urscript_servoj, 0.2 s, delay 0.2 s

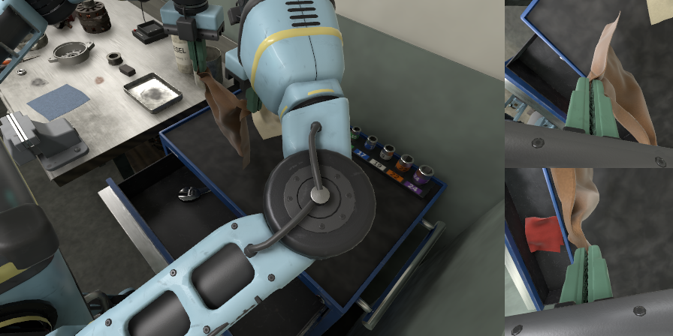R joints 119 16 -81 74 104 -103 -28, 502 -60 404, -1 8 -100, 100 0 -1, 2. L joints 125 22 -90 78 108 -103 91, 503 117 408, 0 1 -100, 55 -83 0, 2. Torso joints 496. Base. Camera 188 -381 761, 44 45 -78, 73 -69 1
servoj([2.0777, 0.2839, -1.4113, 1.2945, 1.8224, -1.8031, -0.4961]) # right
rq_move(250) # right
servoj([2.1798, 0.3917, -1.5632, 1.3583, 1.8867, -1.7968, 1.5876]) # left
rq_move(249) # left
set_torso([0.496])
set_base([0.000, 0.000, 0.0000])

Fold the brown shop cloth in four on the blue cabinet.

servoj([2.0812, 0.2709, -1.4221, 1.2841, 1.8168, -1.8160, -0.4933]) # right
rq_move(255) # right
servoj([2.1706, 0.4239, -1.5690, 1.3522, 1.9519, -1.7546, 1.6618]) # left
rq_move(254) # left
